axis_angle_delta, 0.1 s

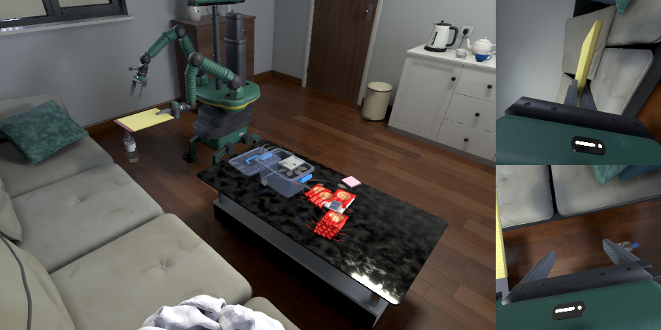R 574 -255 413, 45 0 -89, 0 -100 0, 110. L 599 58 380, 100 0 2, 2 0 -100, 8. Base. Camera 1521 1778 1238, -59 -58 -55, -70 71 0

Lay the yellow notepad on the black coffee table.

right position: 0.0 0.0 0.0
left position: 0.0 0.0 0.1; rotation: 0.05 -1.00 0.00 0.8; gripper: 0.0
base: -5.5 3.1 0.1
